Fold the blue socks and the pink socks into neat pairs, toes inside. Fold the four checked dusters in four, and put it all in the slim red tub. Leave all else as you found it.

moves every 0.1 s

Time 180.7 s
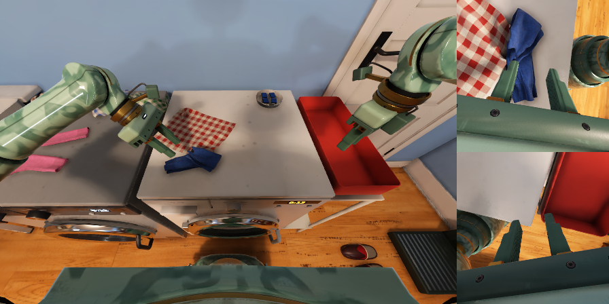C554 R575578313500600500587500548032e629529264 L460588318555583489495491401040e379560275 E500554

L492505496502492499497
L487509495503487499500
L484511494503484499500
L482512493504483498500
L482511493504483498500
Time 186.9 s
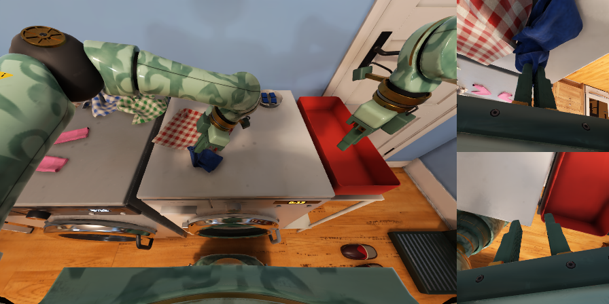C554 R575578313500600500587500548032e629529264 L475593322439579496515506401005e441526308 E500554

L516510503495507513500
L514508502496506511500
L510506501497504508500
L506504501498503505500
L503502500499502502500
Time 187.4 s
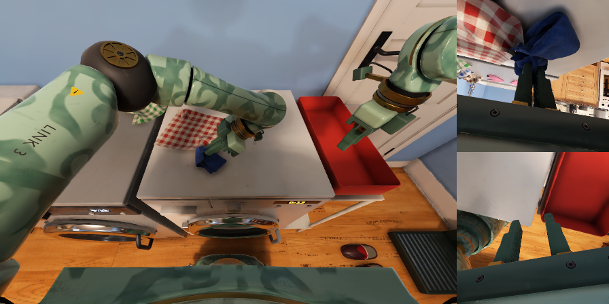C554 R575578313500600500587500548032e629529264 L481597323425566496506501400005e460530305 E500554

hold
hold
hold
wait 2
L501501498501504500500
L502502497502508500500
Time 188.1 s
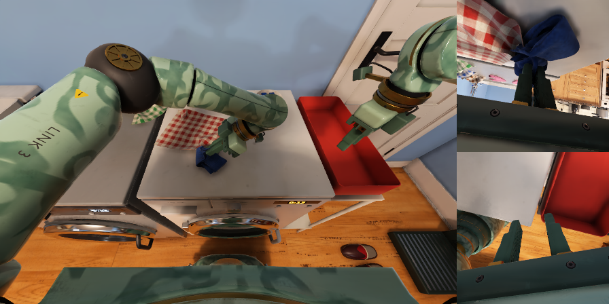C554 R575578313500600500587500548032e629529264 L481597323425566497505501400005e461530305 E500554

L505504495504512499500
L506505494505515499500
L506505493504515500500
L506506493502514500500
L506507493498511501500
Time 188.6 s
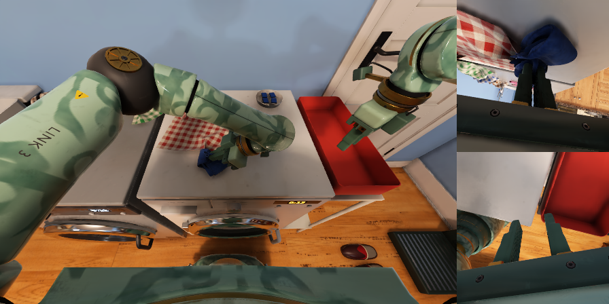C554 R575578313500600500587500548032e629529264 L485600320428566520479507402005e460531305 E500554

L505507494495508501500
L504505496495504501500
L502503497497503501500
L501502498
hold
